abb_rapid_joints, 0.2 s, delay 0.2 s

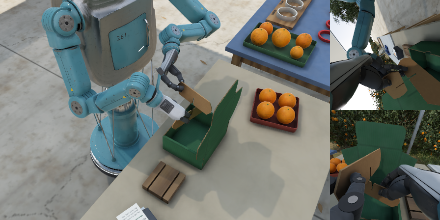R joints 26 12 -16 117 25 -83 46, 512 -94 968, 6 56 -83, 99 -11 0, 0, tips 15 40 124, 23 54 125, 7 52 125. L joints 53 24 -72 129 1 -59 -25, 455 -51 1046, 94 -10 -33, 11 99 0, 0, tips 15 -39 124, 23 -52 125, 6 -52 126. Torso joints 328. Base. Camera 937 -667 1812, -44 49 -75, 74 68 1
T_ROB_R: MoveAbsJ [26.5,12.4,-16.5,116.8,25.1,-82.5,45.9], vmax, fine, tool0;
T_ROB_R: g_MoveTo 0.0;
T_ROB_R: Set_thumb [15.1,39.6,124.2];
T_ROB_R: Set_index [22.9,53.9,124.8];
T_ROB_R: Set_middle [6.6,51.9,125.3];
T_ROB_L: MoveAbsJ [53.3,24.0,-72.2,129.0,0.7,-59.1,-24.9], vmax, fine, tool0;
T_ROB_L: g_MoveTo 0.0;
T_ROB_L: Set_thumb [14.8,-39.0,124.5];
T_ROB_L: Set_index [23.4,-52.5,125.1];
T_ROB_L: Set_middle [6.0,-51.8,125.8];
Set_torso [327.7];
Set_base [0.0,0.0,0.0];

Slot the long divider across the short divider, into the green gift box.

T_ROB_R: MoveAbsJ [25.2,13.6,-17.0,117.9,25.2,-79.3,43.2], vmax, fine, tool0;
T_ROB_R: Set_thumb [15.2,51.7,120.2];
T_ROB_R: Set_index [22.6,47.9,122.6];
T_ROB_R: Set_middle [5.5,45.6,122.3];
T_ROB_L: MoveAbsJ [52.3,26.3,-73.8,127.7,-0.4,-52.9,-26.4], vmax, fine, tool0;
T_ROB_L: Set_thumb [15.8,-52.1,119.7];
T_ROB_L: Set_index [21.8,-46.0,122.5];
T_ROB_L: Set_middle [5.2,-44.0,121.5];
